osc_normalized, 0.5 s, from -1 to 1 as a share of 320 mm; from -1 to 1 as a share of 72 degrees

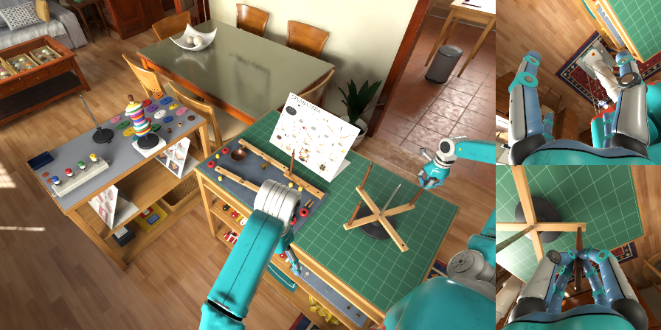R 196 -739 226, -1 1 -100, -97 -24 0, 9, tips 0 -9 123, 10 0 122, 0 13 123, -12 0 123. L 418 -14 493, 0 0 -100, -1 -100 0, 126, tips 0 73 123, 73 0 123, 0 -73 123, -73 0 123. Base. Camera 265 224 1133, 45 -48 -76, -74 -67 -2

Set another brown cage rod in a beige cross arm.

[0.000, -0.001, -0.029, 0.000, 0.000, 0.000, 1.00, 0.000, 0.000, 0.000, 0.000, 0.000, 0.000, 0.000, 0.000, 0.000, 0.000, 0.000, 0.000, 0.000, 0.000, 0.000, 0.000, 0.000, 0.000, -1.00, 0.000, 0.000, 0.000, 0.000, 0.000, 0.000, 0.000, 0.000, 0.000, 0.000, 0.000, 0.000, 0.000, 0.000, 0.000]
